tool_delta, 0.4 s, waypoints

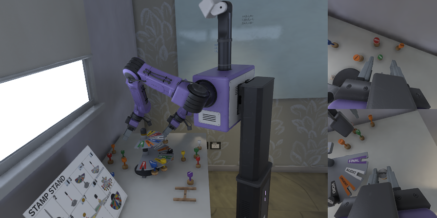R -35 606 1364, -65 76 11, 16 -1 99, 26. L -262 583 1310, -55 83 -3, -4 1 100, 49. Base. Camera 730, -2 31 95, 100 7 0

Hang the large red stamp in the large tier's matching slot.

R489460496503500498474 L530469582505514492500 B500500500
